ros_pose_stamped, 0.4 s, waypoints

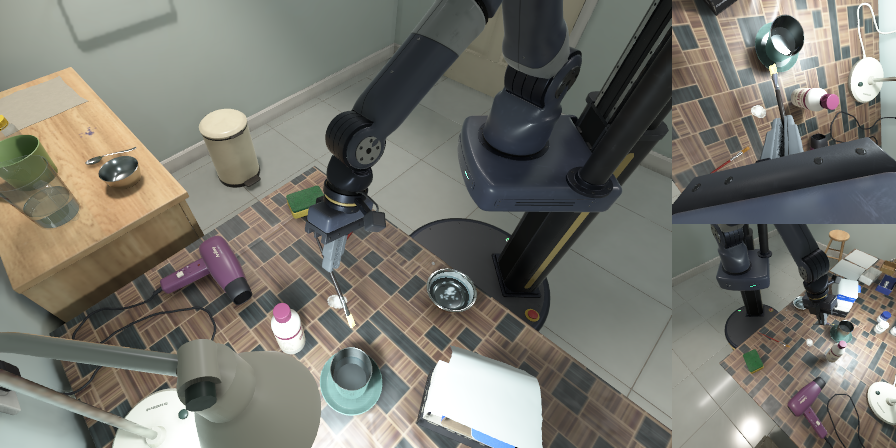R 484 387 935, 18 34 -92, 63 68 37, 5. Camera 442 728 1470, 5 -62 -78, -100 -4 -4
pose: {position: {x: 0.4842, y: 0.3874, z: 0.9348}, orientation: {x: 0.350, y: 0.916, z: 0.193, w: 0.025}}
gripper: {position: 0.0051}

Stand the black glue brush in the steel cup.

pose: {position: {x: 0.4900, y: 0.4841, z: 0.9631}, orientation: {x: 0.158, y: 0.971, z: 0.123, w: 0.129}}
gripper: {position: 0.0000}
